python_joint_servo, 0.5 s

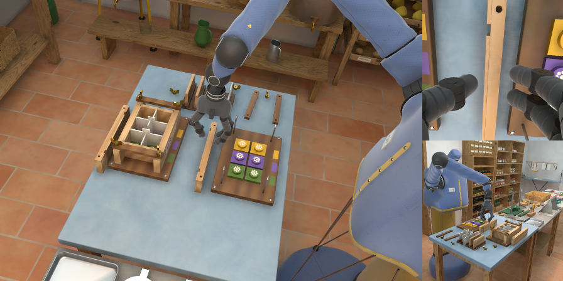R joints 119 20 -118 112 -63 19 -10, 679 -11 91, 0 0 -100, -98 -18 0, 34, tips 0 -29 176, 15 28 178, -15 28 178. Torso joints 618. Base. Camera 421 877 1108, 18 -64 -75, -93 -37 9
arm.servo_j([2.085, 0.341, -2.061, 1.963, -1.107, 0.331, -0.172])
arm.gripper.move(0.034)
arm.move_thumb(0.000, -0.029, 0.176)
arm.move_index(0.015, 0.028, 0.178)
arm.move_middle(-0.015, 0.028, 0.178)
torso.move(0.618)
base.move(0.000, 0.000, 0.000)

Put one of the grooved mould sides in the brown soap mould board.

arm.servo_j([2.032, 0.275, -2.068, 1.942, -1.079, 0.284, -0.125])
arm.move_thumb(0.000, -0.030, 0.176)
arm.move_index(0.015, 0.027, 0.178)
arm.move_middle(-0.015, 0.027, 0.178)
base.move(0.000, 0.000, -0.001)
